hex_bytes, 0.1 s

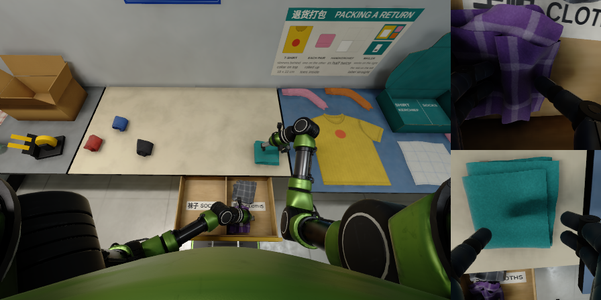R 238 784 419, 2 99 14, 100 -1 -1, 75, tips 0 -47 146, 12 45 147, -12 46 147. L 90 959 111, 16 99 0, 99 -16 0, 43, tips 0 18 146, 12 -42 146, -12 -43 147. Base. Head 0 62. Camera 1665, 0 88 47, 100 0 0

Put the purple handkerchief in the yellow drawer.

8008008008008008006868008008008008008008008008007FE8078138727FC808A98800800800800800800800800800800800800800800
